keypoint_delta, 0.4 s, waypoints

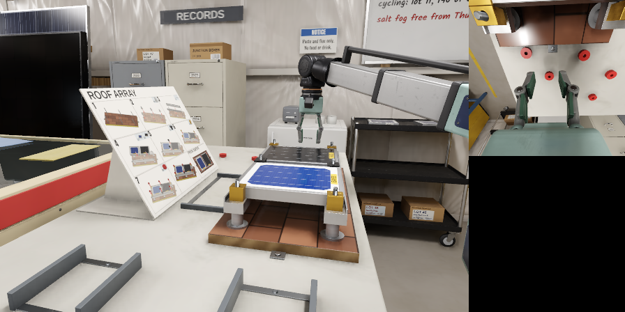R 245 179 1051, 0 100 -1, -96 0 26, 43. Base. Camera 1157, 0 22 98, 100 0 0

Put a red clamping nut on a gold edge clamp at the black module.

R507547547501500501501500501
